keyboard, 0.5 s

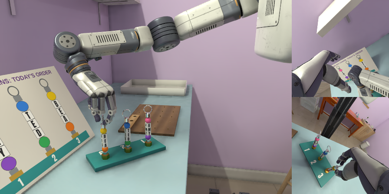R -127 222 603, -1 100 -1, 86 0 -51, 19, tips 15 28 125, 23 62 126, 6 63 126, -10 40 66, -21 39 59. L -215 -132 642, 0 100 0, 98 0 -21, 96, tips 15 12 123, 21 -106 124, 4 -106 125, -13 -107 122, -28 -104 102. Camera 364, 0 26 97, 100 2 0

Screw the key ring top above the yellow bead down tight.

R> d1 q20 x15 thumb 0 8 -1 index 0 -8 0 middle 0 -5 0
